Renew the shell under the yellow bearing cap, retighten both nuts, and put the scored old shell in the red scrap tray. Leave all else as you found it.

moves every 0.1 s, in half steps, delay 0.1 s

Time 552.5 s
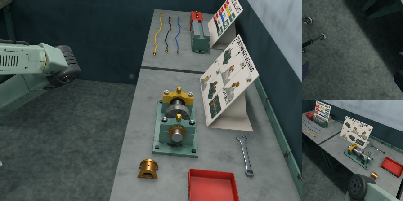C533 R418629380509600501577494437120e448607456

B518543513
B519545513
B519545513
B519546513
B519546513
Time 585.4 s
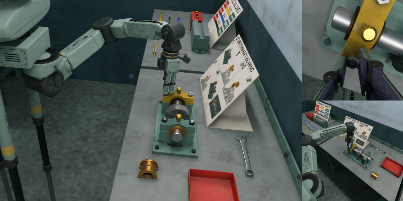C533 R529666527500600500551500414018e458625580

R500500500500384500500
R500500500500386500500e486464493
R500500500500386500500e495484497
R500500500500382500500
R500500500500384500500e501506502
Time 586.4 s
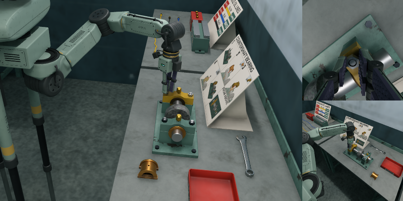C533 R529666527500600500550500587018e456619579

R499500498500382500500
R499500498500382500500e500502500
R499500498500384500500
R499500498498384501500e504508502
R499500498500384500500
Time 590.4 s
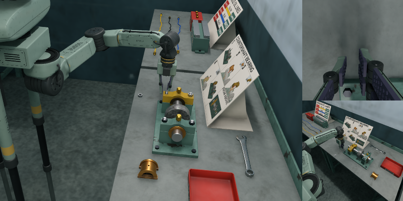C533 R525686560500600500599500488027e440639594

R380480502498526501500e396492528
R405502501498520501500e418510520
R433516500500512503500
R467516498500506503500
hold
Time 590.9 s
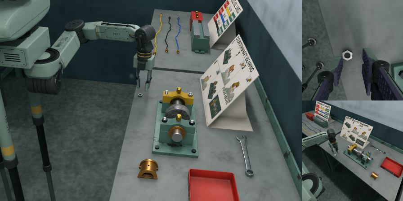C533 R502684560501600500596499471030e421640598

hold
R500500500
R500504500
R500520500
R500540500
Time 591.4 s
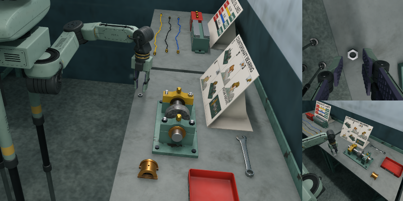C533 R501685560500600500596500471030e421641598

R500544500
R500538500500502500500e497516503
R500520500
hold
hold
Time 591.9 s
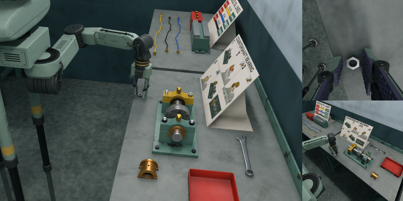C533 R501694560500600500595500470030e421645599

hold
R500500500500500500470
hold
hold
hold
hold
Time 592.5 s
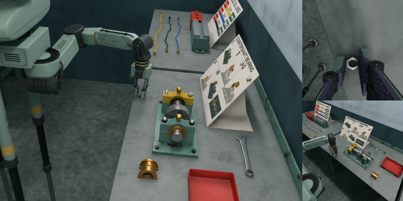C533 R501694560500600500595500470019e421645599

hold
R500488500
R500466500
R515452503501510494500
R538456508505530488500e515484496
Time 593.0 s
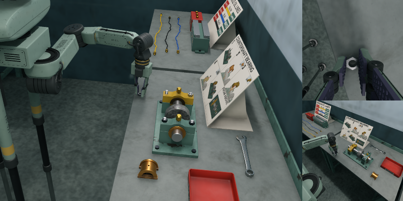C533 R501689560500600500595500470018e421643599

R560462513510548481500e522490495
R572462516514558476500e522494495
R577462515518562475500e522494495
R578460516521564475500e522496495
R580460515524562475500e522496495
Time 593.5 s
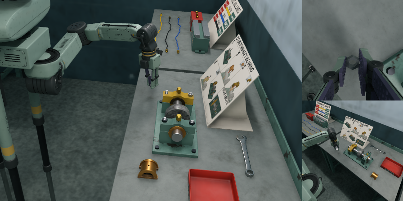C533 R518679563519598507571491430018e428641597

R579460518528562477500e522498495
R567472515530552473500e503502500
R547494510529536463500
R524520507526518450500
R507538502525508438500e413560520
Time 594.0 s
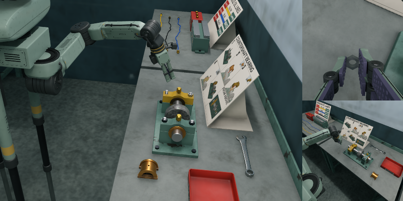C533 R534673567548586516533499406018e426644598

R497550500524502434500
R492552496521502434500
R492550494518502436500
R492546494517502439500
R492542494515500449500
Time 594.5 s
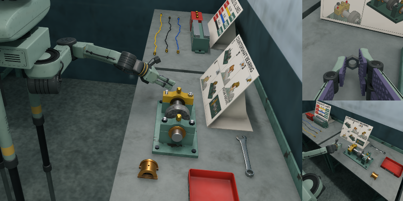C533 R534685567586544528531500405018e404674598

R495536494507500471500
R497528497502500490500
hold
R500506500
hold
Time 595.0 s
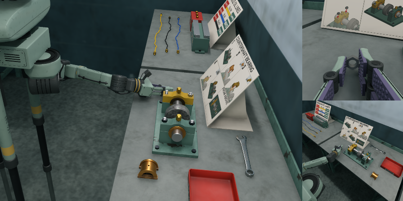C533 R533692566592526530531500405018e399687594

hold
R500500500500500500527
hold
hold
hold
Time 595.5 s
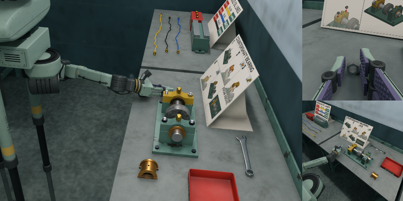C533 R533692566592526530531500405030e399687594

hold
hold
hold
hold
R500478500
R501460504498500507500
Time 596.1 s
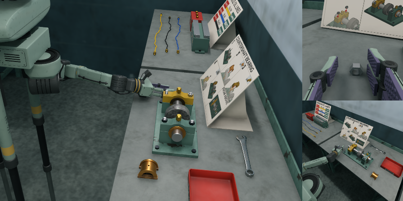C533 R533692566592526530531500405045e400686594

R507466512492500528500e533406530
R515486519487502550500e552368532
R519492520483502561500e567370522
R519490523479502569500e586416507
R519492523475502577500e610458492
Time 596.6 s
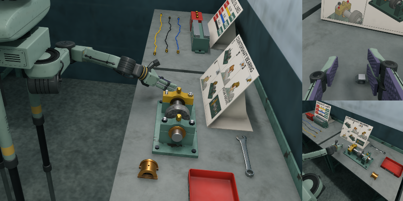C533 R536686570577559525530501405045e414660600

R520498518476504574500e614458487
R516514510480504555500e591468485
R512528508490500532500e552486491
R509530505
R505524503500500503500
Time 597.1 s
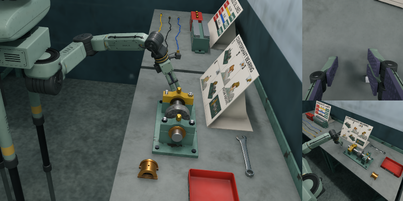C533 R540688574541591512528500404045e433655597

R494514499500500500500
R486500499
R481488495
R478484492
R478488492
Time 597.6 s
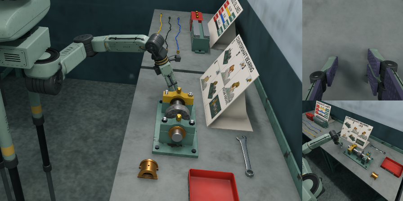C533 R538689574541591512528500404045e430655598

R481494495
hold
hold
hold
R502476496501502502482
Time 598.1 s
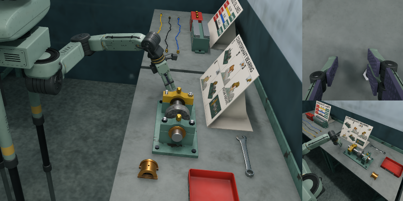C533 R535688573541591512528500404045e428655598

R504446489501504502500
R513420469503508503500e537446488
R521414447504510507500e553432480
R530416426503516513500
R536422414502518519500
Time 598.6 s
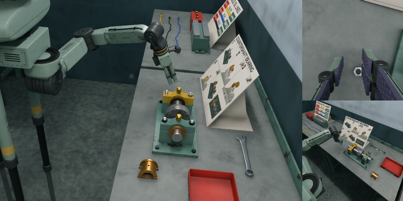C533 R538671565538592511522503402027e439642594

R538432407501520523500
R538440401499520527500e604440428
R539452396497522531500e608446414
R540468397495520532500e602462406
R536496406494516528500e590484414
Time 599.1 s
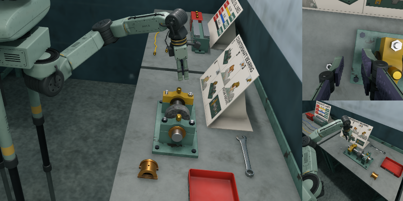C533 R548656540516599505502504400027e466628575

R531522421495512522500e569500430
R519544451497508515500e535502461
R508558475498506510500e514504486
R503552495498502504500
R500536500
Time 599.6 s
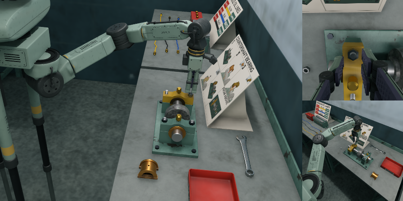C533 R553664525500600500493500400027e476629565

R501518502
R500506500
hold
hold
R500500500500502500472
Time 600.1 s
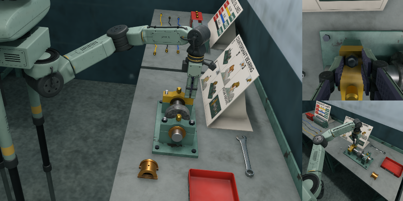C533 R553668526500600500493500400027e476630566

hold
R500500500500500500500
hold
hold
hold
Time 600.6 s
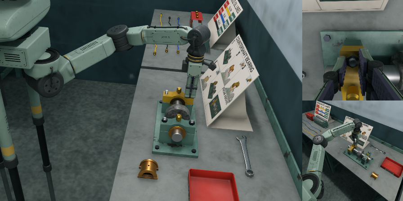C533 R553668526500600500492500400018e476630566

R499500498500492500500
R500500497500450500500e499492498
R500500497500404500500
R502500499498380501500e497486497
R502500499500376500500
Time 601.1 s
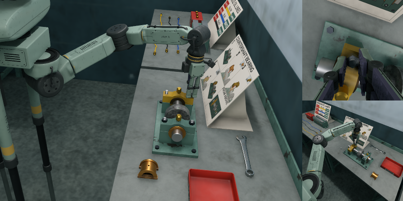C533 R554668525500600500546500411018e476629565

R502500499500374500500e495480497
R502500499500374500500
R502500499500372500500e495482497
R503500500500374500500e493478495
R503500500500376500500
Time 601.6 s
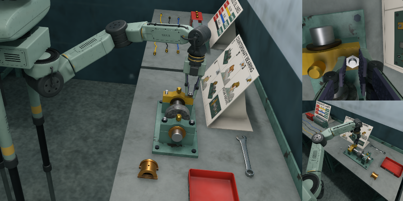C533 R554668525500600500600500503018e474624564

R501500502500376500500e495478494
R501500502500376500500
R501500502500376500500e492476494
R501500502500374500500e500494497
R500500503500376500500
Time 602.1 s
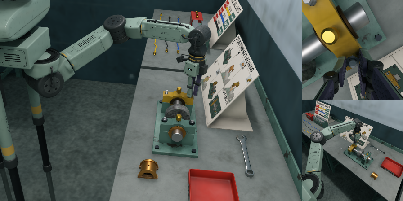C533 R555667525501600500541500591018e473619563

R500500503500376500500
R500500503500374500500e500500500
R500500503500374500500
R498500501498376501500
R497500503498374501500e500504503
